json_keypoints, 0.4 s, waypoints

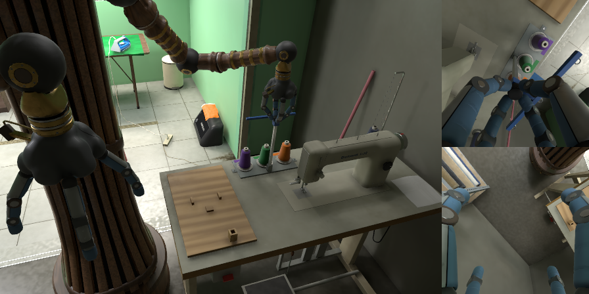R 679 -3 553, 0 0 -100, 0 100 0, 195, tips 0 -110 179, 109 0 179, 0 109 179, -109 0 179. L 229 795 309, 0 1 -100, -40 -91 -1, 24, tips 0 22 179, 22 0 180, 0 -22 180, -21 0 180. Base. Camera 1165 37 1010, -71 37 -60, 45 89 3
{"right": {"points": [678.8, -2.3, 672.8, 678.5, -110.2, 552.9, 678.5, 105.2, 552.6], "thumb": [0.0, -109.6, 178.9], "index": [109.4, 0.0, 179.0], "middle": [0.0, 109.4, 179.0], "ring": [-109.4, 0.0, 179.0]}, "left": {"points": [229.3, 793.3, 428.8, 220.5, 774.5, 308.6, 238.2, 814.6, 309.0], "thumb": [0.0, 21.8, 179.1], "index": [22.2, -0.2, 179.5], "middle": [-0.3, -21.6, 179.8], "ring": [-21.3, 0.3, 179.7]}, "base": [0.0, 0.0, 0.000]}

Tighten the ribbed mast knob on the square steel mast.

{"right": {"points": [678.4, -1.9, 672.9, 678.3, -109.7, 553.0, 678.3, 105.7, 552.8]}, "left": {"points": [229.6, 793.1, 427.7, 218.2, 788.0, 307.7, 241.2, 799.7, 307.8], "thumb": [0.0, 8.5, 170.8], "index": [2.6, 1.1, 167.0], "middle": [0.5, -0.9, 167.3], "ring": [-0.4, -0.5, 167.1]}, "base": [0.0, -0.1, 0.000]}
